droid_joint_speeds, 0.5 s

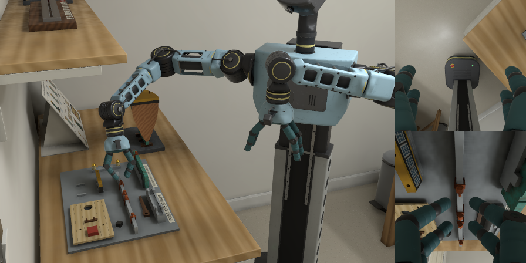R joints 39 91 -59 87 -69 57 33, 436 -503 83, 25 26 -93, -70 71 1, 22, tips 18 -19 131, 19 19 131, -19 19 131, -19 -19 131. L joints 104 18 -84 83 -78 101 -23, 473 29 311, 0 0 -100, 0 -100 0, 112, tips 19 66 131, 19 -66 131, -19 -66 131, -19 66 131. Torso joints 760. Base. Camera 1477 290 822, -82 -40 -41, -43 90 -1

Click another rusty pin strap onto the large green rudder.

[-0.07, -0.08, -0.05, -0.07, -0.02, -0.13, -0.05, 0.80, 0.000, 0.000, 0.000, 0.000, 0.000, 0.000, 0.000, 0.000, 0.000, 0.000, 0.000, 0.000, 0.00, 0.00, 0.00, 0.00, 0.00, 0.00, 0.00, 0.00, 0.000, 0.000, 0.000, 0.000, 0.000, 0.000, 0.000, 0.000, 0.000, 0.000, 0.000, 0.000, 0.000, 0.000, 0.000, 0.000]
